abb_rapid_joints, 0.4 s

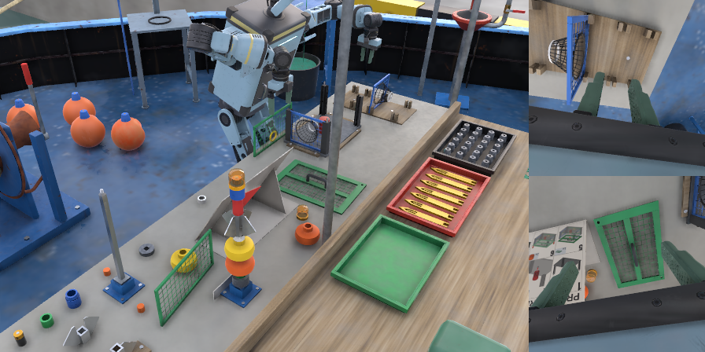R joints 5 122 19 131 -64 72 -134, 339 -333 349, 0 0 -100, 0 100 0, 110. L joints 138 94 -115 120 92 -98 116, 329 475 276, -5 1 -100, -100 1 5, 33. Torso joints 467. Base. Camera 1366 -1866 1300, -48 66 -58, 81 58 0
T_ROB_R: MoveAbsJ [4.7,122.3,19.2,130.8,-63.9,72.0,-133.9], vmax, fine, tool0;
T_ROB_R: g_MoveTo 110.0;
T_ROB_L: MoveAbsJ [138.5,93.5,-115.3,120.0,91.8,-97.6,116.3], vmax, fine, tool0;
T_ROB_L: g_MoveTo 33.0;
Set_torso [466.6];
Set_base [0.0,0.0,0.0];

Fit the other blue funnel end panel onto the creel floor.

T_ROB_R: MoveAbsJ [4.6,122.3,19.2,130.8,-63.9,72.0,-134.0], vmax, fine, tool0;
T_ROB_L: MoveAbsJ [134.6,89.0,-117.6,112.8,90.7,-91.3,113.0], vmax, fine, tool0;
Set_base [0.0,-0.2,0.0];
